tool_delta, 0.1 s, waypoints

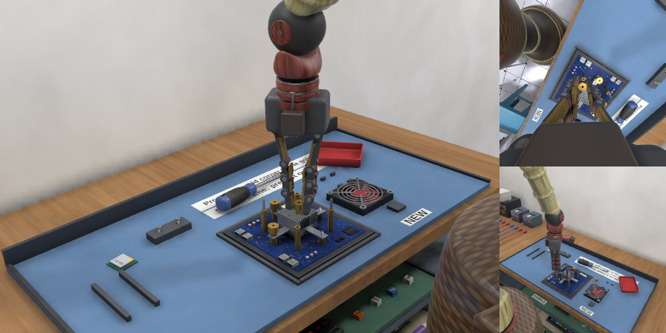R 59 474 859, 0 100 1, -96 0 26, 16. Camera 596, -2 43 90, 100 4 0

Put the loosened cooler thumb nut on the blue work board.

R544566501499500596492
